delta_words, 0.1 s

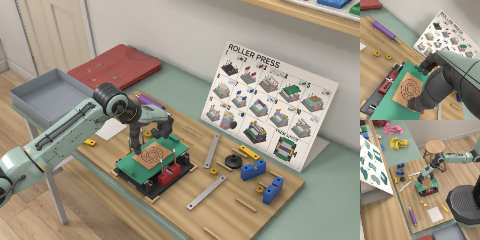R -123 823 934, 1 100 0, 70 -1 71, 83, tips 19 5 149, 31 107 150, 8 107 150, -13 48 80. Base. Camera 965, -3 62 78, 100 4 0

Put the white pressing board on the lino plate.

R left 17 up 23 away 21 tipaway 0 open 1t500500500i500500500m500500500r500501500 B500500500
